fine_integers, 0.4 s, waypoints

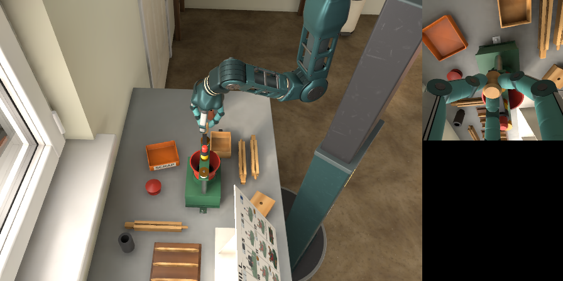R 263 192 228, 0 10 -100, -100 4 0, 17, tips 0 -16 152, 14 8 151, -15 9 152. Base. Camera -189 758 1042, 38 -50 -78, -78 -63 3
26270,19233,22847,-21245,22162,1064,1705,0,-1642,15150,1427,824,15137,-1522,879,15228,0,0,0

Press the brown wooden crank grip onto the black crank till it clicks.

26081,19276,21305,-21279,22206,1072,2406,0,1357,13255,-1984,-1182,12217,2208,-1238,12076,-3,0,-4
